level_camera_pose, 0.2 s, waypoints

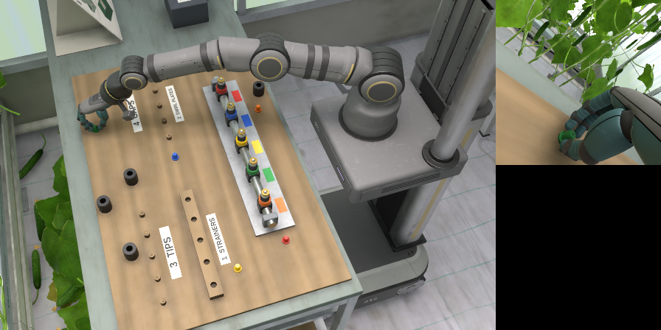R -389 1109 884, -12 99 -1, -99 -12 -4, 11, tips 13 26 104, 20 49 105, 5 50 105. Base. Camera 1135, 0 82 57, 100 0 0
R403777471488599499401488496011t500500500i500500500m500500500 B500500500

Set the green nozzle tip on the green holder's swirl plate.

R403777471488599499401488496003t500504500i500495500m500495500
